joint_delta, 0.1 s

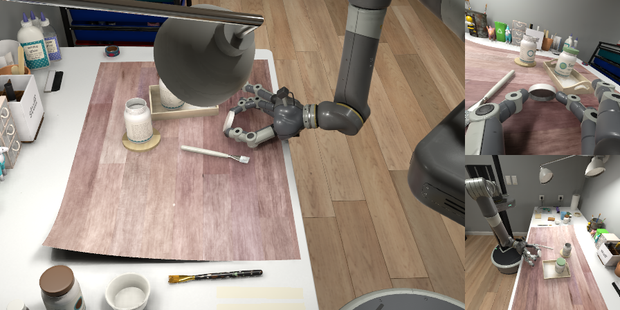R joints 23 74 5 112 -24 -91 98, 656 24 775, 83 50 -23, 54 -82 18, 51, tips 0 -39 176, 30 100 174, 0 35 178, -30 101 173. Torso joints 777. Camera -70 826 1607, 51 -55 -66, -73 -68 0

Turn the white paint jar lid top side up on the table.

R497494495509501510499485t500504499i500500500m500494499r500500500
